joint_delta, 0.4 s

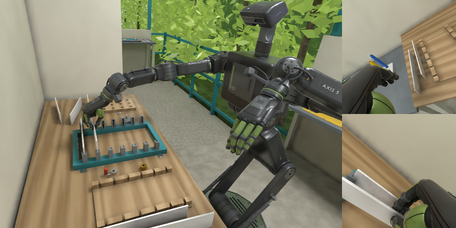R joints 80 11 -76 42 49 -59 36, 732 -137 954, 5 -7 -100, 100 -2 5, 0, tips 15 38 124, 23 53 126, 6 54 125, -10 39 58, -22 42 51. L joints 106 89 -78 139 78 -91 62, 349 339 1106, 0 0 -100, -97 -25 0, 96, tips 15 12 123, 21 -106 124, 4 -106 125, -13 -107 122, -28 -104 102. Torso joints 436. Base. Camera 768 747 1434, -37 -82 -43, -92 38 7

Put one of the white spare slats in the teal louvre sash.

R482509499501510529505499t502512496i498493497m500495497r500501499l501499500 L500501500500500501500500 B500500500
